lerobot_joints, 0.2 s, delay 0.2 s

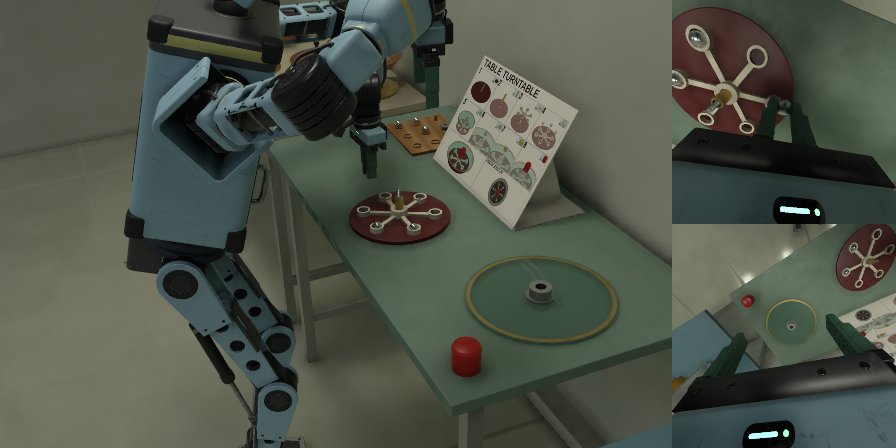R joints 145 57 -93 103 -63 112 -129, 396 -318 463, 0 0 -100, 0 100 0, 110. L joints 101 36 -107 126 -106 76 -69, 333 125 92, 0 -1 -100, -30 95 -1, 20. Torso joints 477. Base. Camera 169 -1629 976, 4 86 -50, 99 -8 -7
{"right_j1.pos": 144.7, "right_j2.pos": 57.4, "right_j3.pos": -93.5, "right_j4.pos": 103.1, "right_j5.pos": -62.6, "right_j6.pos": 112.3, "right_j7.pos": -129.4, "right_grip.pos": 100, "left_j1.pos": 101.1, "left_j2.pos": 35.9, "left_j3.pos": -107.1, "left_j4.pos": 126.3, "left_j5.pos": -106.4, "left_j6.pos": 76.2, "left_j7.pos": -69.2, "left_grip.pos": 18, "t1.pos": 477.0, "forward.pos": 0.0, "left.pos": 0.0, "turn_left.pos": 0.0}

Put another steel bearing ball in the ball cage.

{"right_j1.pos": 144.9, "right_j2.pos": 57.3, "right_j3.pos": -93.4, "right_j4.pos": 103.2, "right_j5.pos": -62.5, "right_j6.pos": 112.4, "right_j7.pos": -129.3, "right_grip.pos": 100, "left_j1.pos": 99.7, "left_j2.pos": 25.2, "left_j3.pos": -105.6, "left_j4.pos": 125.2, "left_j5.pos": -106.6, "left_j6.pos": 78.3, "left_j7.pos": -59.8, "left_grip.pos": 0, "t1.pos": 476.1, "forward.pos": 0.0, "left.pos": 0.0, "turn_left.pos": 0.0}
